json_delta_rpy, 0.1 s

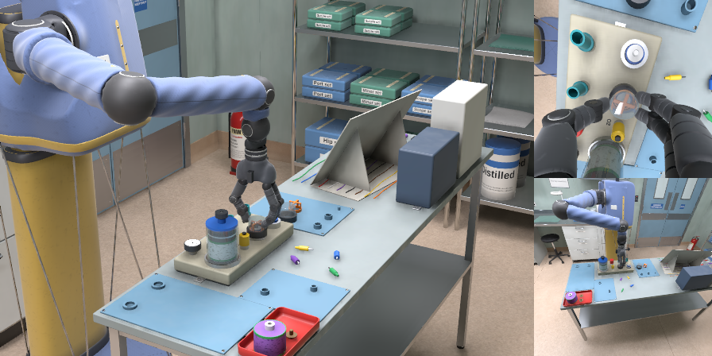R 673 -53 59, 0 0 -100, 99 16 0, 39, tips 0 -31 176, 15 29 178, -15 30 178. Base. Camera 1766 -1876 1052, -46 80 -38, 87 50 0

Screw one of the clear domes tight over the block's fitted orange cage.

{"arm": {"position": {"x": -0.5, "y": 0.6, "z": -0.1}, "rotation": {"roll": 0.0, "pitch": 0.0, "yaw": 0.7}, "grip": 0.16, "thumb": {"thumb_x": 0.0, "thumb_y": -11.0, "thumb_z": 4.5}, "index": {"index_x": 0.0, "index_y": 7.0, "index_z": 2.2}, "middle": {"middle_x": 0.0, "middle_y": 7.8, "middle_z": 2.7}}}
